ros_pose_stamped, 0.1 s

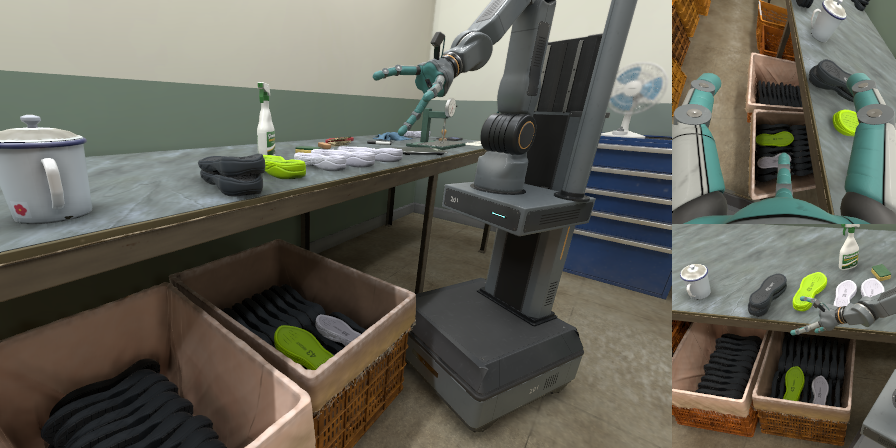R 507 64 991, 86 12 -50, 6 -99 -13, 142, tips 0 -82 147, 71 41 147, -71 41 147. Camera 991 733 979, -41 -85 -33, -90 43 3
pose: {position: {x: 0.5069, y: 0.0641, z: 0.9911}, orientation: {x: -0.867, y: 0.007, z: -0.493, w: 0.074}}
gripper: {position: 0.1421}
thumb: {thumb_x: 0.0000, thumb_y: -0.0818, thumb_z: 0.1467}
index: {index_x: 0.0707, index_y: 0.0408, index_z: 0.1467}
middle: {middle_x: -0.0707, middle_y: 0.0408, middle_z: 0.1467}

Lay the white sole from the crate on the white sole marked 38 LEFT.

pose: {position: {x: 0.5199, y: 0.0528, z: 0.9201}, orientation: {x: -0.903, y: -0.002, z: -0.426, w: 0.048}}
